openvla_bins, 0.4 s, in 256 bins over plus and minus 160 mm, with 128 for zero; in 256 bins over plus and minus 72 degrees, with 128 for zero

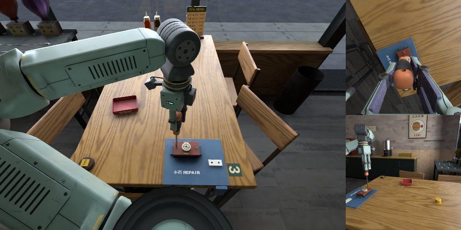R 10 19 500, 0 64 77, 38 -71 59, 31. Base. Head 0 50. Camera 597, 0 -64 -77

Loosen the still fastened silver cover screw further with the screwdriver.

128 125 124 128 127 127 46 128 128 128 128 128
